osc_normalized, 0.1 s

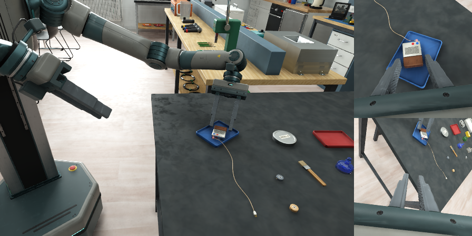R 618 154 211, 21 67 -71, 88 19 44, 22. L 664 572 26, 35 -58 -73, -85 -53 1, 57. Camera 1070 -22 498, -62 57 -54, 65 76 5

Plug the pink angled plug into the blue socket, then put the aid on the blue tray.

[0.000, 0.000, 0.000, 0.000, 0.000, 0.000, 0.66, -0.024, 0.007, 0.086, 0.000, 0.000, 0.000, 0.11]
